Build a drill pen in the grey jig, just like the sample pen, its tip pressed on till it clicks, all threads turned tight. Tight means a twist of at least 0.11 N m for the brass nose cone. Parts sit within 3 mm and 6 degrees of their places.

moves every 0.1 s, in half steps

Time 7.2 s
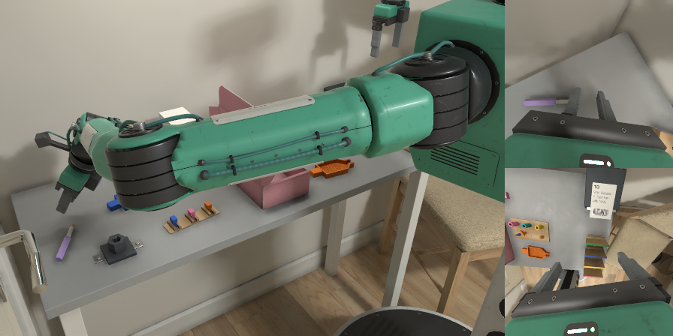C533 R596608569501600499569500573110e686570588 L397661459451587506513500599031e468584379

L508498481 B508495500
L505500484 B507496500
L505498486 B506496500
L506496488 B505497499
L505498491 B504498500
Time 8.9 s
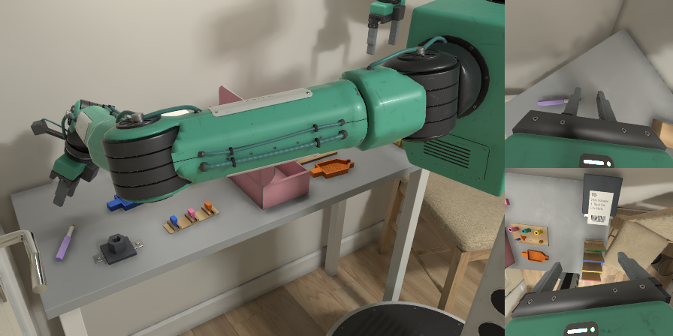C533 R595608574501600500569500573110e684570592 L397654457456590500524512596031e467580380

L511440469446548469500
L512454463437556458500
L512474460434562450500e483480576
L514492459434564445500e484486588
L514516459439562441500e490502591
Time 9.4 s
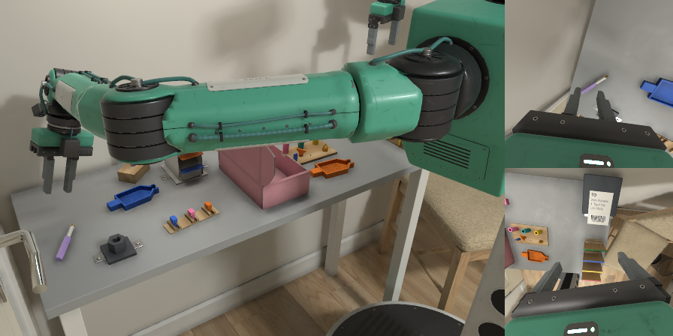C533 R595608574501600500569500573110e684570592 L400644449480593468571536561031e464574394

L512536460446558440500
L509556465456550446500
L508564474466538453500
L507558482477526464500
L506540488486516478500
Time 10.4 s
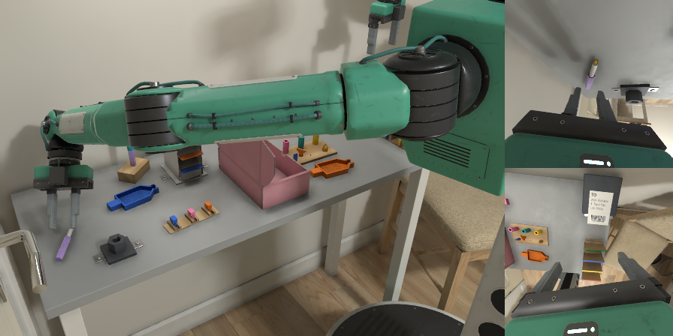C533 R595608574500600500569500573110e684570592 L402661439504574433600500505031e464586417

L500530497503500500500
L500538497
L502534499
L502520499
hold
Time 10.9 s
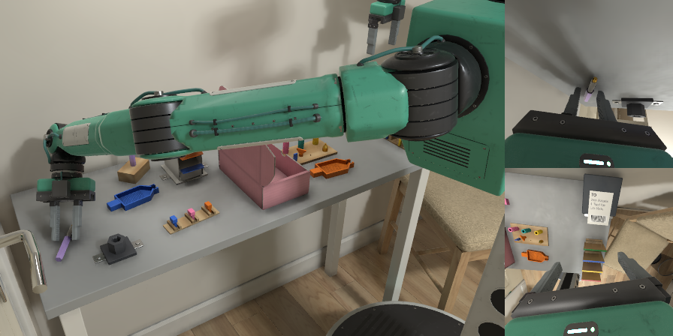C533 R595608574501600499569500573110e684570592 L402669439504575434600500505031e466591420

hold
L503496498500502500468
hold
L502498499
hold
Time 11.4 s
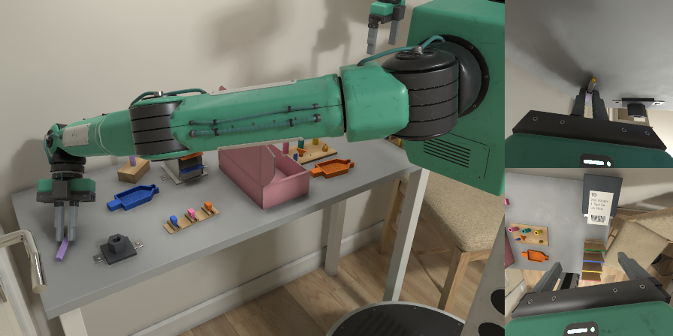C533 R595608574501600499569500573110e684570592 L402669439503575434600500505013e466591420

hold
hold
L504482499
L504462499501498502500
L505444496501492504500e491466489
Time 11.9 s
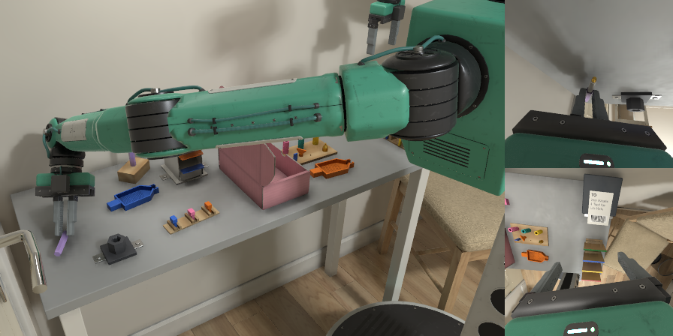C533 R595608574501600499569500573110e684570592 L402664439503575434600501506013e465588417

L508438497500482510500
L518452497500462523500
L525472496501442534500
L529480492500426543500
L534478492499416548500
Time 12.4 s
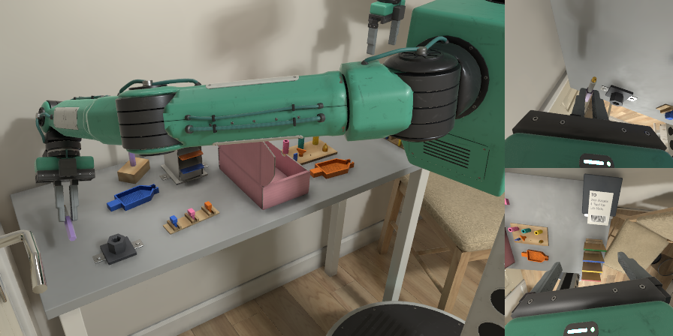C533 R595608574501600499569500573110e684570592 L407655438512577438582528551013e464582410

L535472490496412554500e499482463
L534466489493412556500
L534464489490414559500
L535468486488416563500
L535478486484420568500
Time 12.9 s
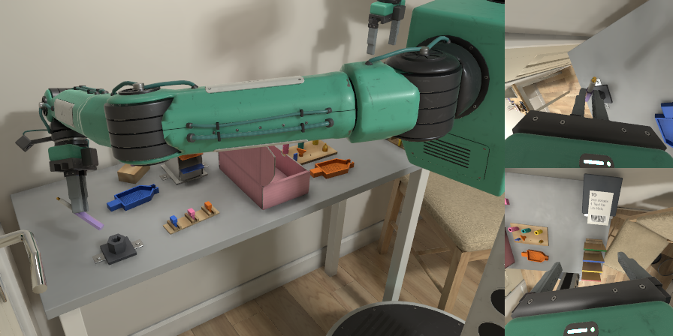C533 R595608574501600499569500573110e684570592 L416647435515581443499558582013e464578397

L536486485484426571500
L537486486484434578500e507486460
L541482488486440584500
L544478494492452587500
L543480497496466586500
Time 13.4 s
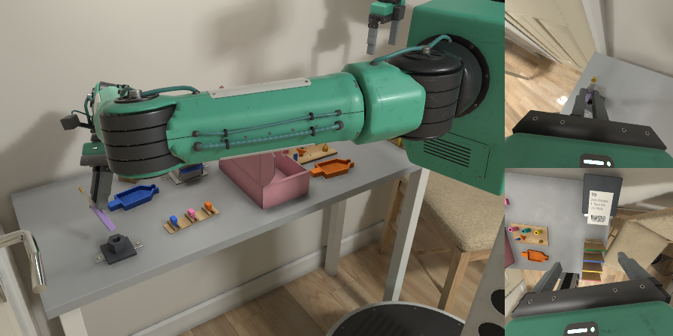C533 R595608574501600499569500573110e684569592 L427643433486576436423532555013e466575384

L538488501500478576500
L532502503504488560500
L520518503503494536500
L507526499499498516500
L502520499
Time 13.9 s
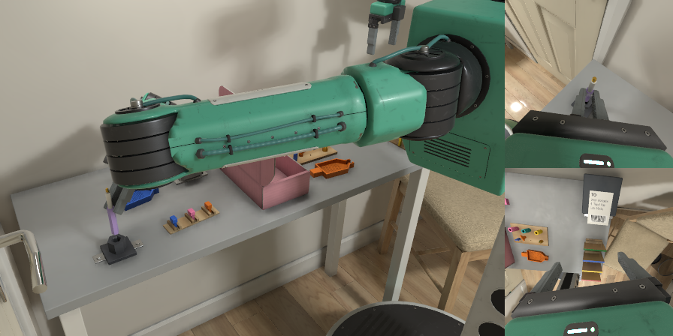C533 R595608574501600499569500573110e684570592 L432645433464567435413500548013e467578382

hold
hold
hold
L500506500
L497516500502498499500
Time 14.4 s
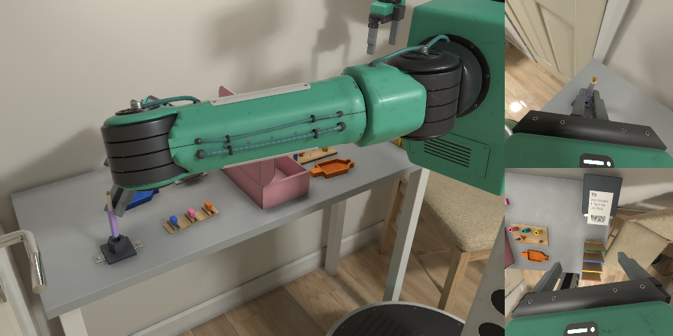C533 R595608574500600500569500573110e684569592 L432647433464567435412500548013e467579382

L497520500e497502510
L499518498500500500500
L502520499
L503522498
L502524499
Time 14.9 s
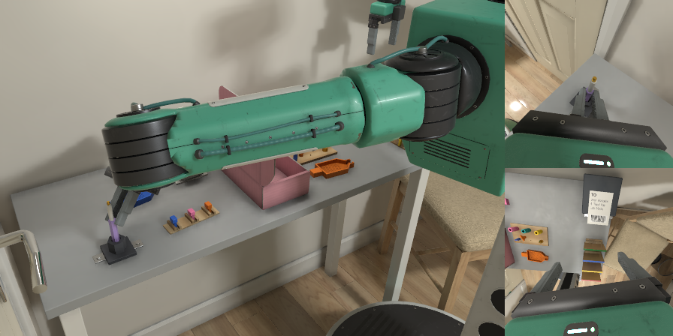C533 R595608574500600499569500573110e684570592 L432653433464567435412500548013e466580384

L502522499
L502514499
hold
hold
L502498499500500500517
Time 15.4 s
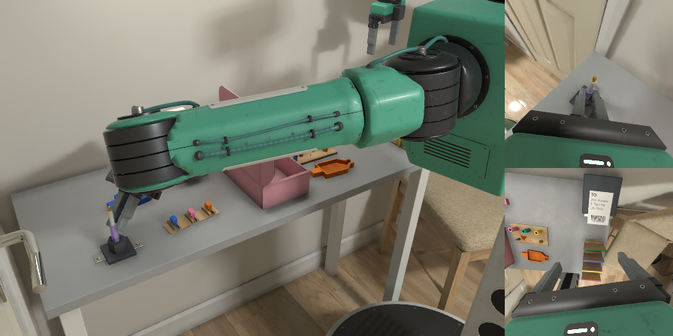C533 R595608574500600499569500573110e684570592 L432656433464567435412500548015e466582385

hold
hold
hold
hold
hold
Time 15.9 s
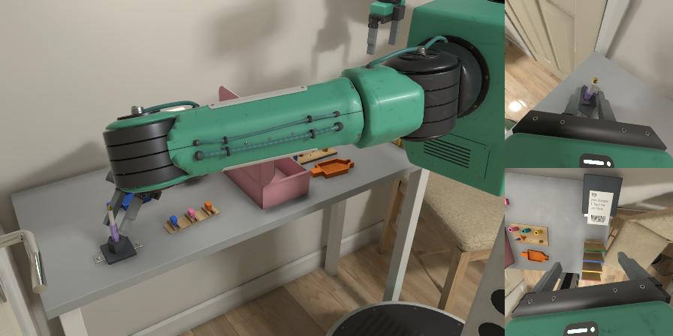C533 R595608574501600499569500573110e684570592 L432656433464567435412500548030e466582385

hold
hold
hold
hold
hold
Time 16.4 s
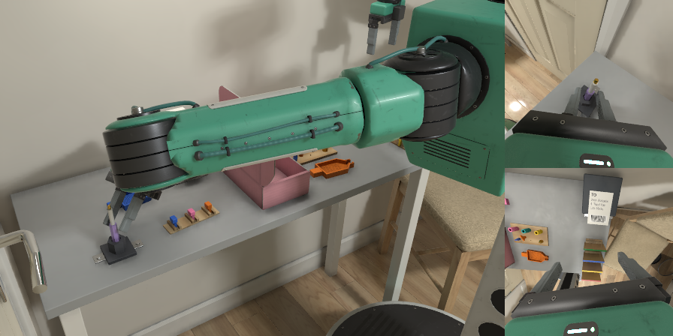C533 R595608574501600499569500573110e684570592 L432656433464567435412500548030e466582385

hold
hold
hold
hold
hold
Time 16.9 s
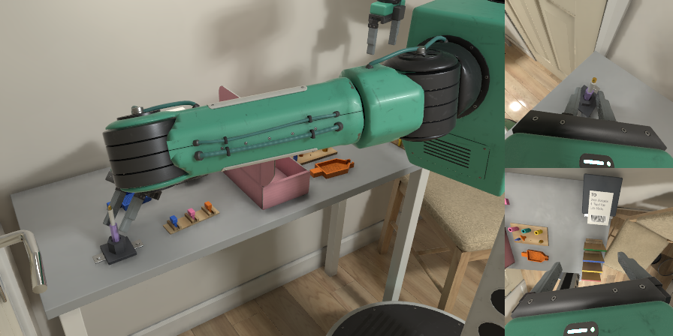C533 R595608574501600499569500573110e684570592 L432656433464567435412500548030e466582385

hold
hold
hold
hold
hold
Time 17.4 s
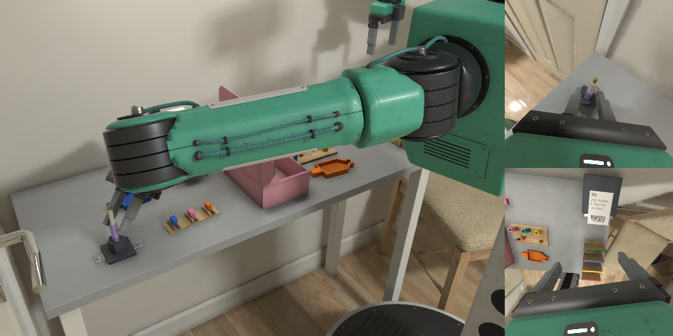C533 R595608574501600499569500573110e684570592 L432656433464567435412500548030e466582385

hold
hold
hold
hold
hold
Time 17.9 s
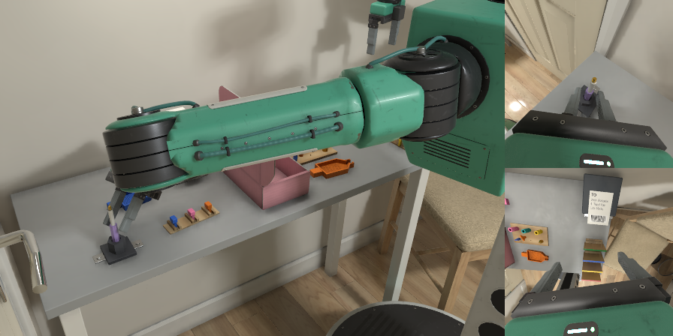C533 R595608574501600499569500573110e684570592 L432656433464567435412500548030e466582385

hold
hold
hold
L509492515
L520480533
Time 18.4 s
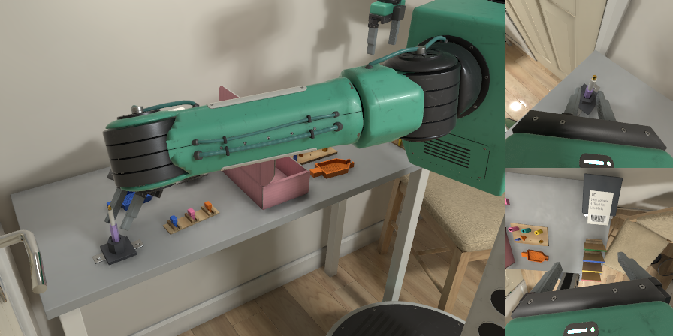C533 R595608574501600500569500573110e684570592 L432656434464567434412500548030e466582386

L527460542502498499500
L533438543e492476529
L535408539504496495500e493454523
L534384532505494494500
L536374527505494494500e499390521
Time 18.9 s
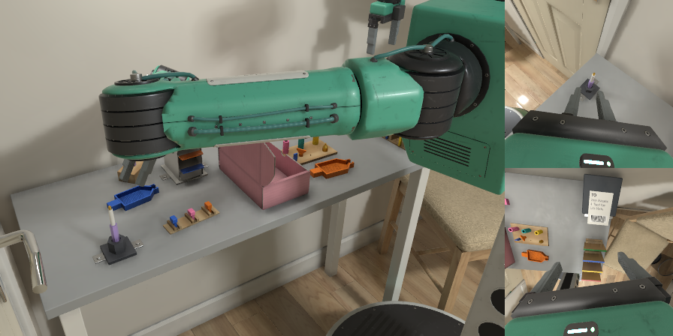C533 R595608574501600499569500573110e684569592 L441633446469570436411502545030e464572391

L536372527505494494500e505372529
L536370530505492494500e514374527
L543376535507494492500e520384533
L558394549508496491500e525394542
L573414565513498487500e532394554
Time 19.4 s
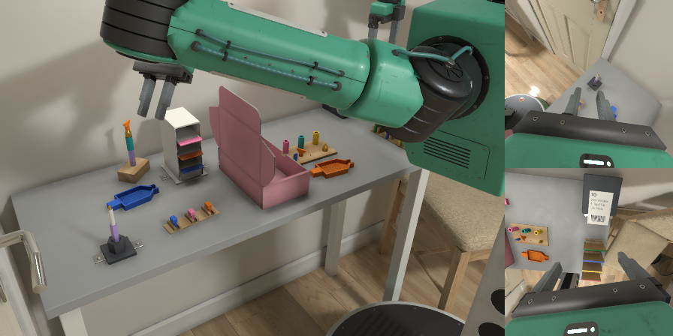C533 R595608574501600500569500573110e684570592 L454602457477576439409505542030e468540398

L588448581516500485500e529416564
L598476591519504485500e518454569
L601496594519508485500e508484569
L599502595521512484500e515478572
L600504597522516483500e522472574
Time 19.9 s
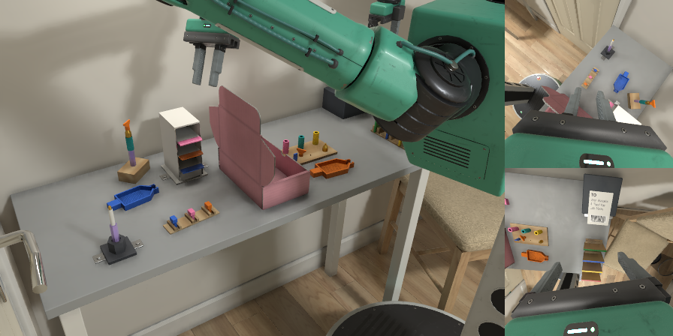C533 R595608574501600499569500573110e684570592 L477597479484587453413510547030e474526415

L603504597522520483500e519484574
L600518597522522486500e510504575
L594538592522522486500e507520578
L585564584520522487500e504534578
L577584577519522488500e502548577
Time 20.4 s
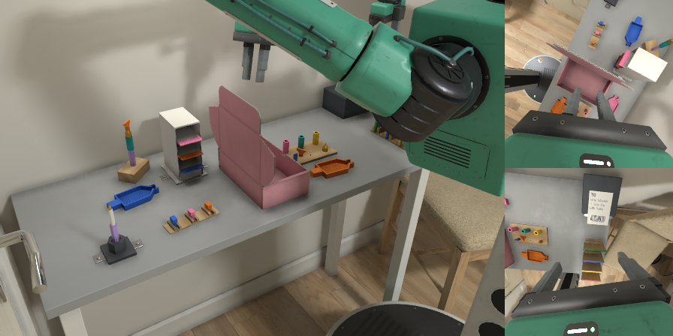C533 R595608574501600499569500573110e684570592 L504607507489596474426510567030e478526435

L573594572517520489500e502556577
L572600571517520489500e504560578
L571600569517518489500e509564577
L570600567517518489500e512570574
L570600567517518489500e516574573
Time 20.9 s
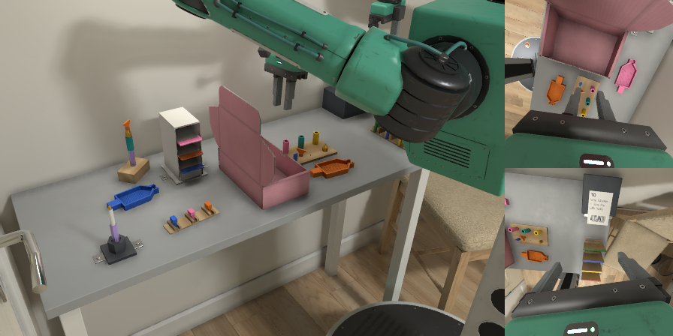C533 R595608574500600499569500573110e684570592 L523633525495599488439506579030e481541456

L570598567518516491500e522574571
L563592562517514492500e519584561
L556584553514512492500e518582549
L536566533511508494500e512564531
L514546515506504498500
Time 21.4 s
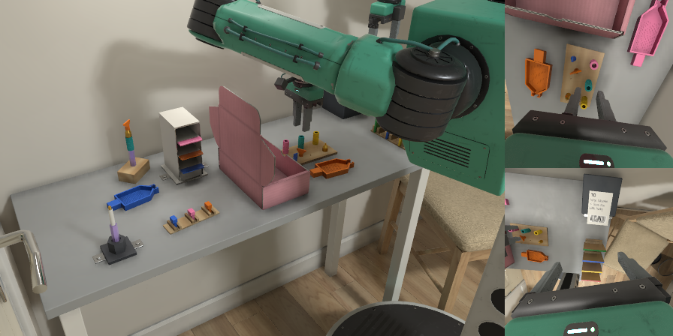C533 R595608574500600499569500573110e684570592 L537653538500600499447501585030e486559471

L502524503
hold
hold
hold
L500500497
hold
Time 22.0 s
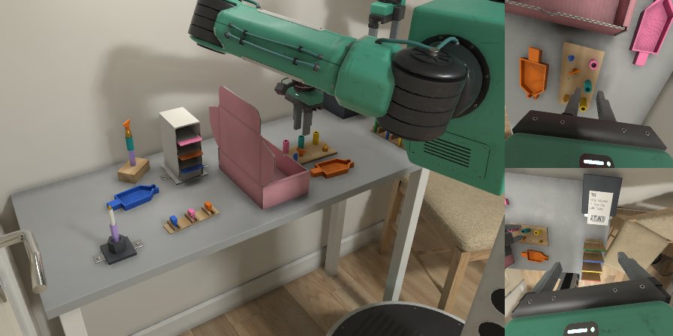C533 R595608574500600499569500573110e684570592 L537656539500600500448500585030e486562471

L499500496
L499500496
hold
hold
hold
L500516497
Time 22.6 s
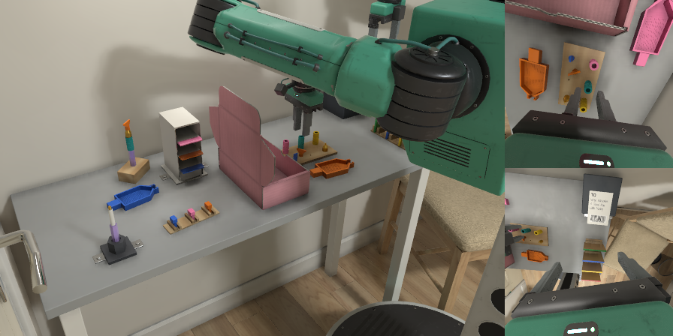C533 R595608574500600499569500573110e684570592 L537657539500600500448500585030e486562471

L500532497
L502538496
L502532496
L500518497
L500506497
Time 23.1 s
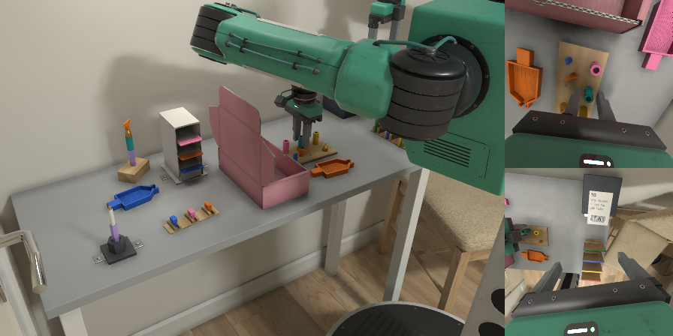C533 R595608574500600499569500573110e684570592 L537665539500600500448500585030e487567472

hold
L500498497500500500470
hold
hold
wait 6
L500496497
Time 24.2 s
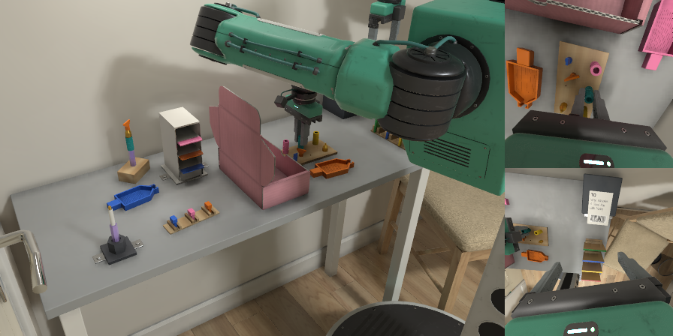C533 R595608574500600499569500573110e684570592 L537665539500600500448500585015e487567472

hold
hold
hold
L500480497
L499456496e498468494
L490434487
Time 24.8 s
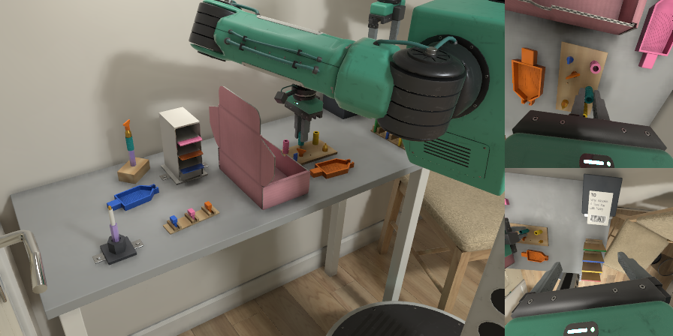C533 R595608574500600499569500573110e684570592 L537661538500600500448500585015e486564472

L479422476
L460412458
L444404440
L437400432500500500500e459438408
L436400431e465438403
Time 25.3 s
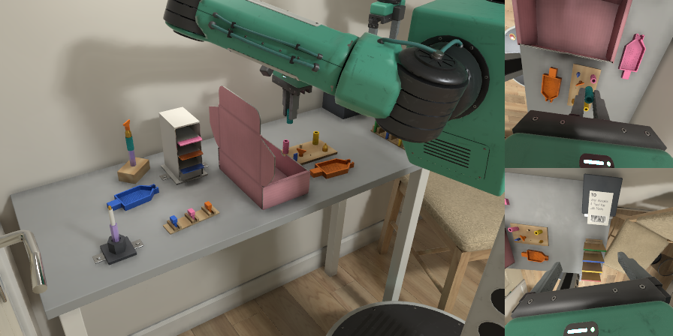C533 R595608574500600499569500573110e684570592 L527640529500600500448500585015e477549454

L436398431e470446399
L435400432e475456398
L435400432e481462396
L433400430e487468399
L431406427e491474393
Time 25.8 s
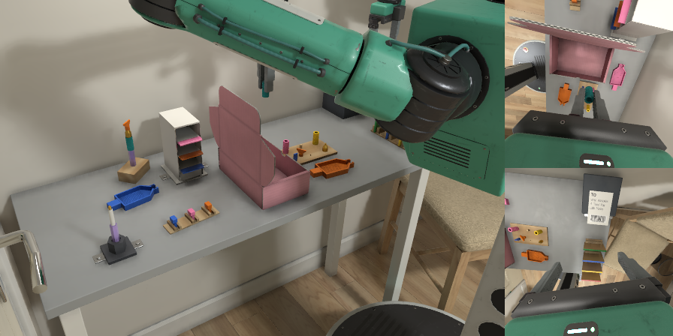C533 R595608574500600499569500573110e684570592 L508610509500600501448500585015e471537425

L426416421e494484394
L417440412e493502386
L411464407e495518385
L407498405e497534391
L407524405e501542396
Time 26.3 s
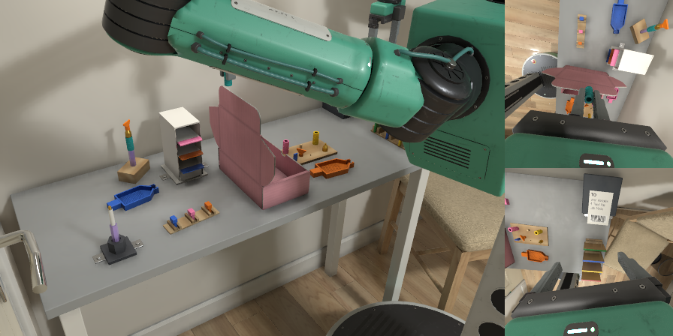C533 R595608574500600499569500573110e684570592 L486597487501600501448500585015e470538394

L408544407
L412554409
L413558410
L414556412e517548424
L414556412e520540431
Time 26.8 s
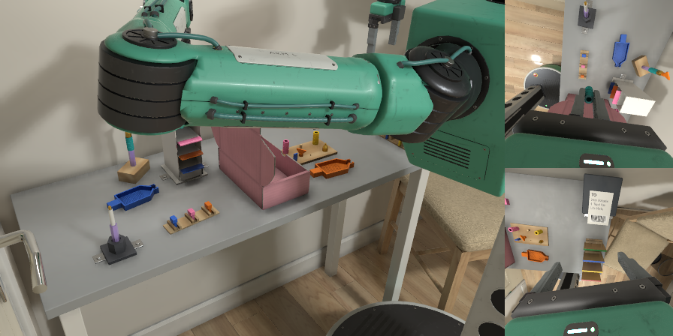C533 R595608574500600499569500573110e684570592 L462611463501600500448500585015e472553370

L414556412e520540441
L414556412e521540446
L416556414e522532453
L422550422
L432542431
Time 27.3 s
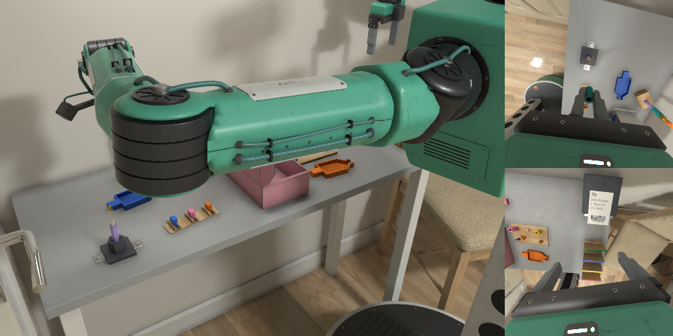C533 R595608574501600500569500573110e684570592 L439627440501600501448500585015e478563355

L450532448
L469520466
L488508484
hold
hold
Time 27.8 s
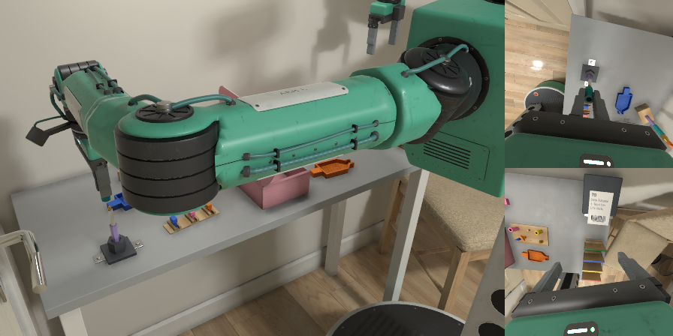C533 R594608574501600500569500573110e684570592 L431632432500600500448500585015e480565353

hold
hold
hold
L502496503
hold
L503498500
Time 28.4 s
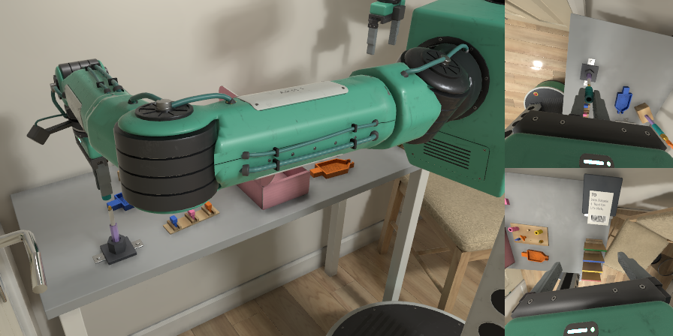C533 R594608574501600500569500573110e684570592 L431632432500600500448500585015e480565353

hold
hold
L503508500
L505516504
L505520504
L504520502
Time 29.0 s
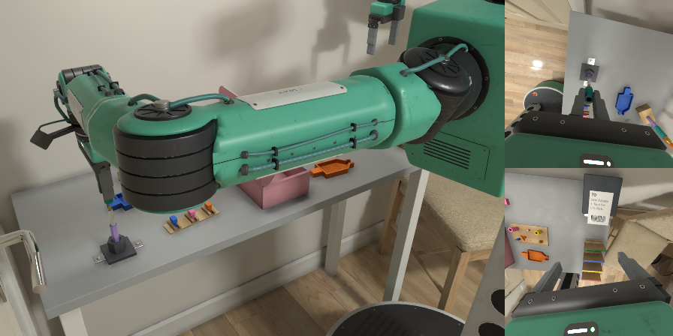C533 R594608574501600500569500573110e684570592 L432635433500600500448500585015e479565354

L503518500
L502518499
L502520499
L502522499
L502526499
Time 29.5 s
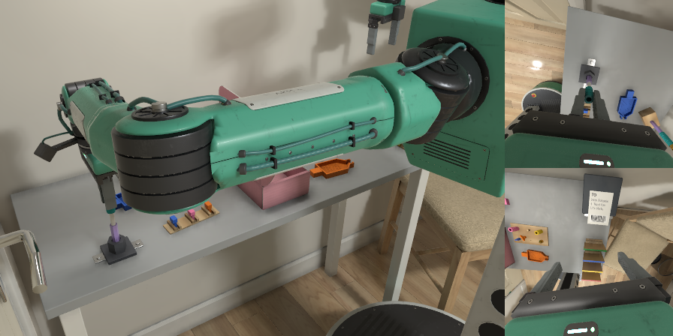C533 R595608574501600500569500573110e684570592 L432640433500600500448500585015e479566354

L501530502e491498515
L501530502e491498515
L501526502e495498509
L502516499
hold
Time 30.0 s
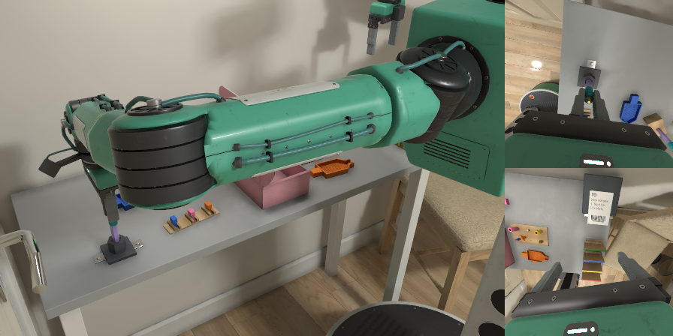C533 R594608574501600499569500573110e684570592 L431648433500600500448500585015e478566356

hold
hold
hold
L502498499500500500511
hold
hold
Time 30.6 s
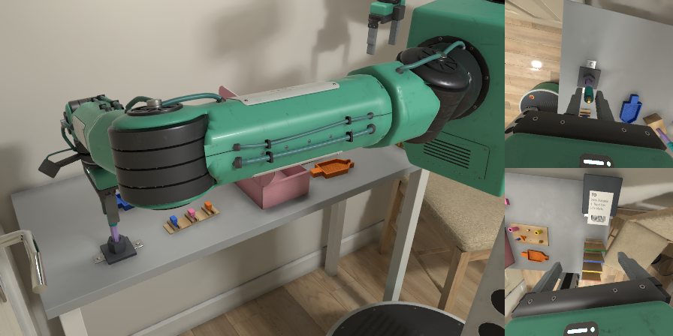C533 R594608574501600500569500573110e684570592 L431648433500600500448500585026e478566356

hold
hold
hold
L503478500
L506458501
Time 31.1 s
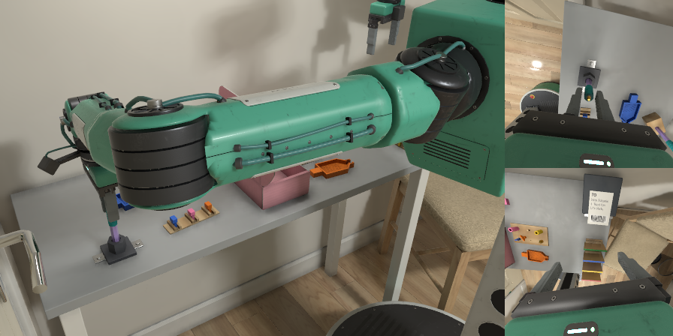C533 R594608574501600500569500573110e684570592 L431647433501600500448500585026e478566356

L513440507
L526432518500502500500
L552432541500506500500
L576438563500510500500
L590440574500512500500e483470536
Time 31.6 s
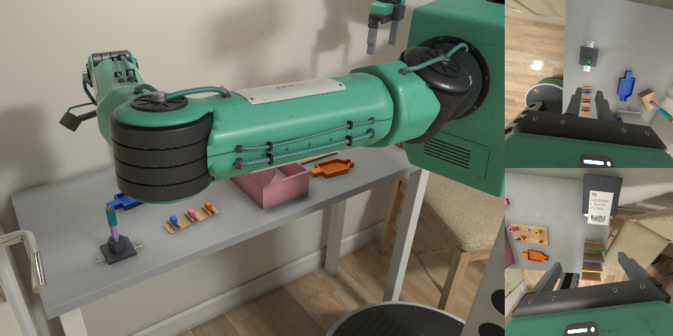C533 R595608574501600500569500573110e684570592 L442631441500600501451500587026e478564356

L593440575500512500500
L593438575500510500500
L593440575499510498500
L593440575499512498500e477452566
L593440575500512500500
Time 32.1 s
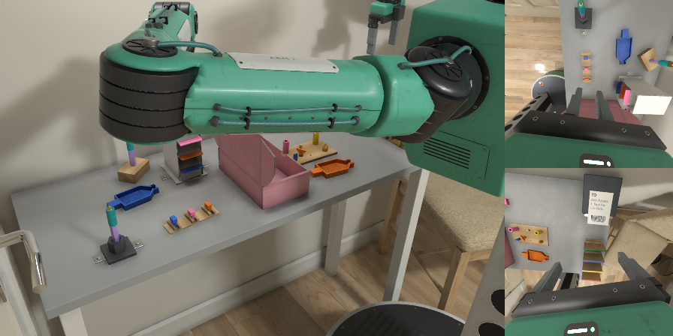C533 R594608574501600500569500573110e684570592 L468613464500600499462501592026e473554369

L594440576502510499500
L594442576502510499500
L596450578502512499500e491446596
L598462578502512499500e495446602
L600484580500512500500e497458611
